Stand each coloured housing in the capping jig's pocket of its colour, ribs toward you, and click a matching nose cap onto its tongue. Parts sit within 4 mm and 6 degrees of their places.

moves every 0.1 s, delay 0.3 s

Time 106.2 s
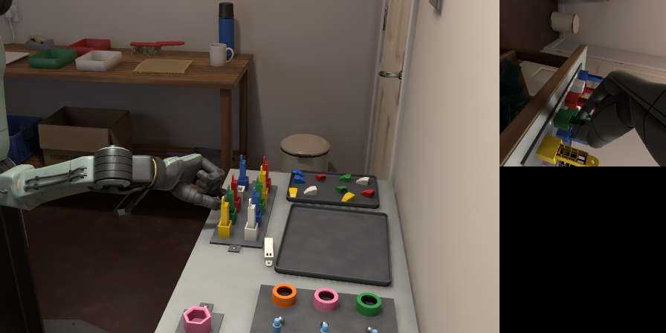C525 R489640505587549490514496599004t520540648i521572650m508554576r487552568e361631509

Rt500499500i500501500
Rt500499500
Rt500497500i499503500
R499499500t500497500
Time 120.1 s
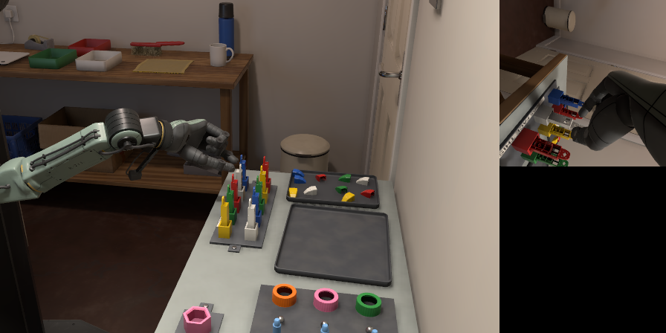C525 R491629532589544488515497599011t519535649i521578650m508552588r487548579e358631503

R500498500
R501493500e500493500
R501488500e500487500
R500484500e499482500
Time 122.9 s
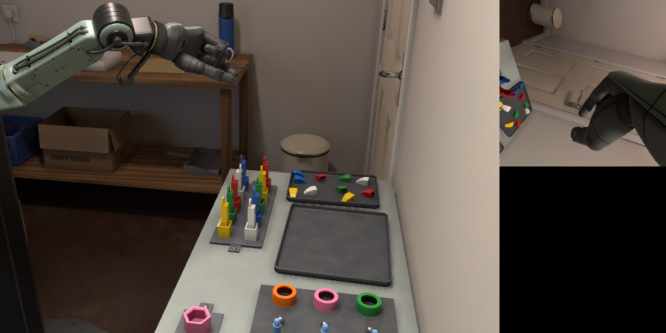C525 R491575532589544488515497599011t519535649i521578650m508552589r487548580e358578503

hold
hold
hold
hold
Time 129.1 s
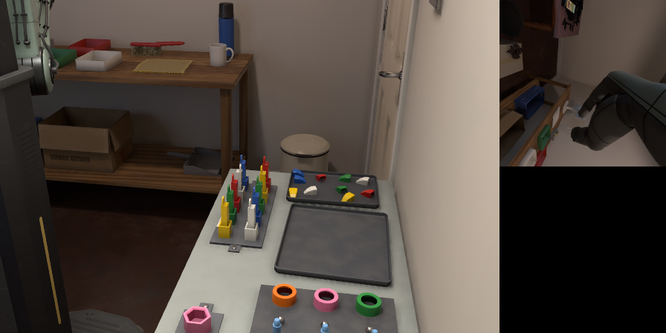C525 R333573656496544590400498497011t519535649i521578650m508552589r487548580e385575530

B549500502
B554500502
B557500502
R501501502 B559500501
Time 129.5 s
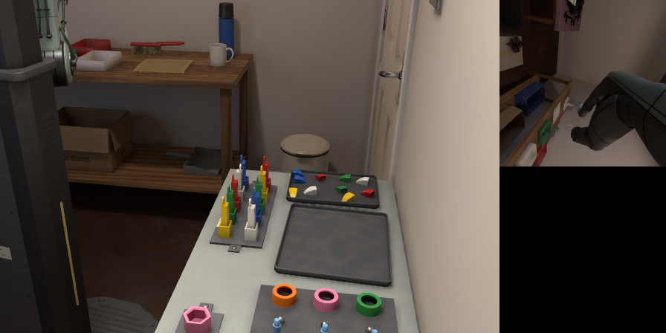C525 R338573674496544590400498496011t519535649i521578650m508552589r487548580e392575549

B561500501
B562500501
B561500501
B559500501
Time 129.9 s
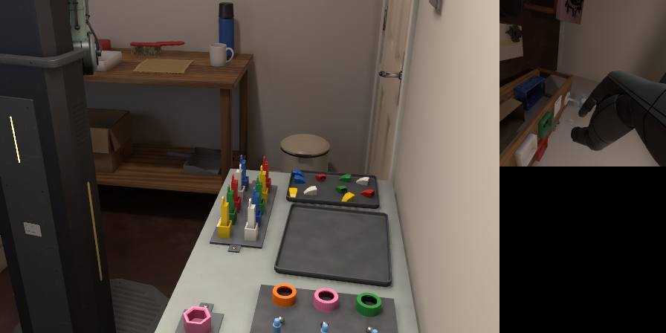C525 R346574699495544590400498496011t519535649i521578650m508552589r487548580e400575574

B557500501
B554500501
B551501501
B546501501
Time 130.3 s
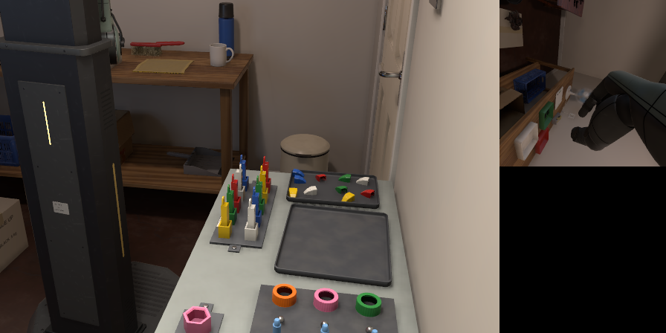C525 R354574725495544590400498496011t519535649i521578650m508552589r487548580e408575600

B540500499
B533500498
B527500500
B520500501
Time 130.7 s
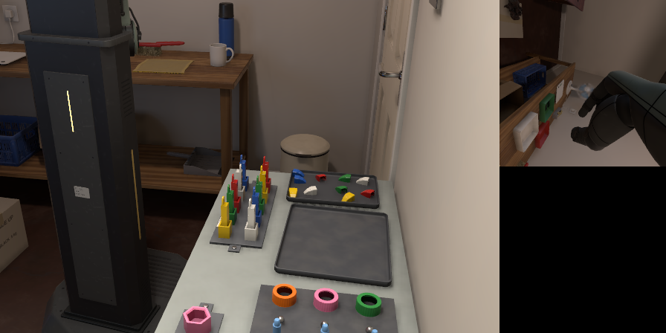C525 R360574745495544590400498495011t519535649i521578650m508552589r487548580e414575620

B513500500
hold
B501500497
B499500493
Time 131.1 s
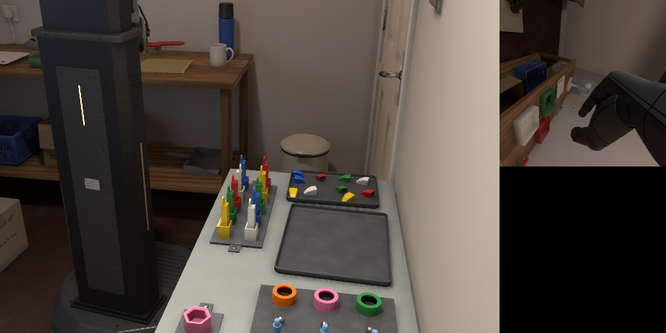C525 R362574754495544590400498495011t519535649i521578650m508552589r487548580e416575629

B499500488
B500500484
B501500479
R501500501 B500500475
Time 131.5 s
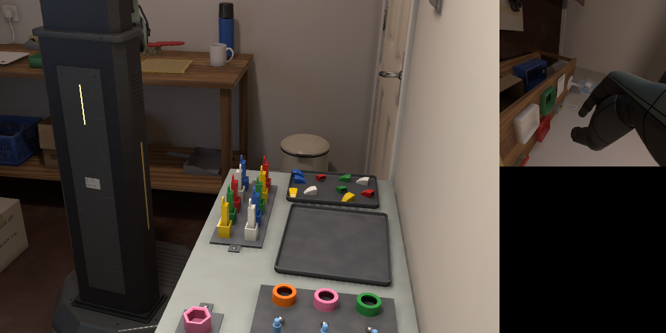C525 R364573754496544590400498497011t519535649i521578650m508552589r487548580e417575628

B500500471
B500500467
B500500463
B500500459
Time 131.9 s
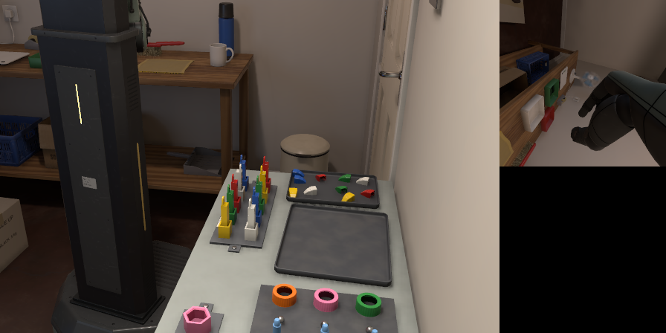C525 R374574757503544590400498504011t519535649i521578650m508552589r487548580e417575628

B500500455
B500500452
B500500449
B500500445
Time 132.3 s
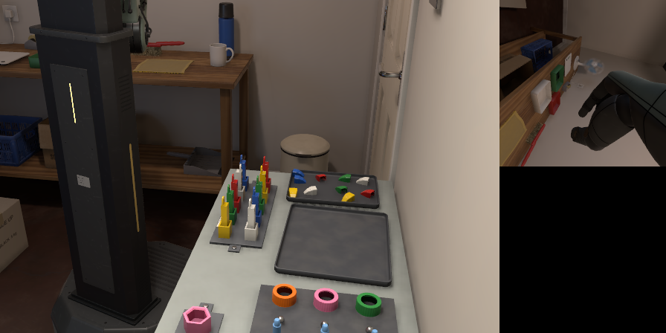C525 R391574760514544589401498517011t519535649i521578650m508552589r487548580e417575626

R501500500 B500500442
B500500441
B500500439
B499500436
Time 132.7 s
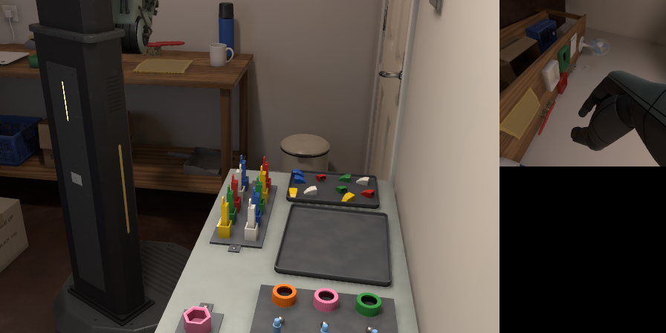C525 R414573761529544585406498533011t519535649i521578650m508552589r487548580e417575625

B499500434
B500500433
B500500432
B500500432
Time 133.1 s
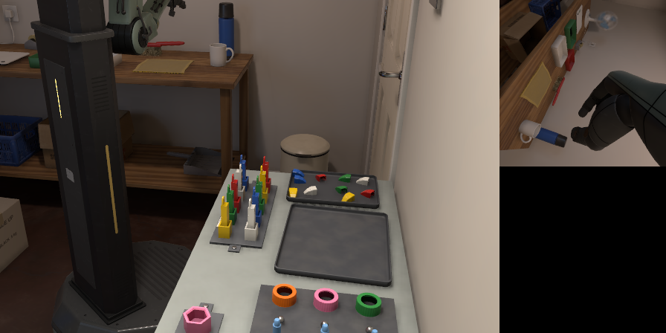C525 R441574757545544578414498551011t519535649i521578650m508552589r487548580e416575623

B500500431
B500500431
B500500431
B500500432
